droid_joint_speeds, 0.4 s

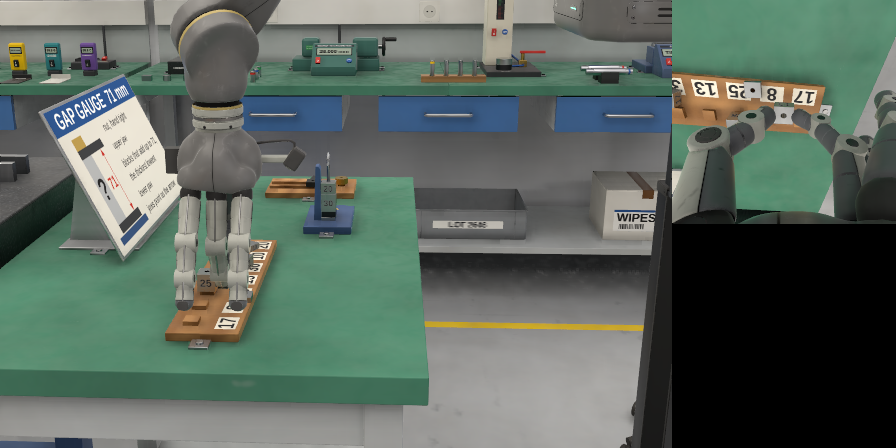R joints -23 70 15 70 -34 50 -60, 629 346 926, 0 -1 -100, -2 100 -1, 18, tips 0 -22 175, 30 107 170, 0 19 178, -30 107 170. Torso joints 979. Base. Camera 441 1365 1298, 5 -95 -30, -100 -5 -1

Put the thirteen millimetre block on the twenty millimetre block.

[0.37, -0.49, -0.01, 0.84, 0.04, -0.41, 0.01, 0.98, 0.000, 0.000, 0.000, 0.000, -0.013, 0.008, 0.000, 0.000, 0.000, 0.000, -0.013, 0.008, 0.000, 0.000, 0.000, 0.000]
